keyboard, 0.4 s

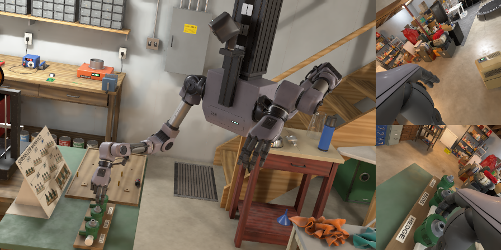R -231 1061 1683, -1 100 1, -7 1 -100, 67, tips 15 6 124, 24 88 126, 5 88 125, -11 40 66, -27 37 60. L 284 514 1147, 0 100 0, 63 0 78, 96, tips 15 12 123, 26 -105 124, 5 -106 125, -16 -106 122, -40 -102 103. Base. Camera 1148, 6 36 93, 99 -16 0

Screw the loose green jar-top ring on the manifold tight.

R> a1 r1 w1 q45 x1
